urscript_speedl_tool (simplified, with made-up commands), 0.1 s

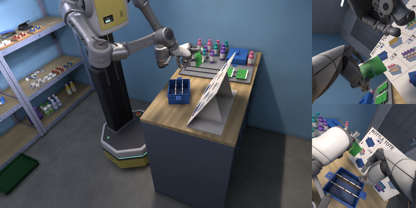R 88 648 1142, -9 98 16, 99 10 -4, 4, tips 16 36 134, 17 65 135, 7 48 77, -11 43 71. L 190 655 1249, 80 59 7, -58 76 30, 35, tips 14 -16 127, 17 -87 128, 7 -49 67, -11 -47 60. Base. Camera 1700, -7 62 78, 99 11 0

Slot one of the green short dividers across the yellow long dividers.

right: speedl(in_tool([0.039, 0.129, -0.199, 0.38, 0.18, -0.13]), a=5)
right: rq_move(245)
right: set_thumb([0.000, 0.000, 0.000])
right: set_index([0.000, 0.000, 0.000])
right: set_middle([0.008, -0.003, 0.011])
right: set_ring([0.000, 0.000, 0.000])
left: speedl(in_tool([0.062, -0.053, -0.121, 0.44, -0.22, -0.12]), a=5)
left: rq_move(204)
left: set_thumb([0.000, 0.000, 0.000])
left: set_index([0.000, 0.000, 0.000])
left: set_middle([0.000, 0.000, 0.000])
left: set_ring([0.000, 0.000, 0.000])
set_base([0.000, 0.000, 0.00])
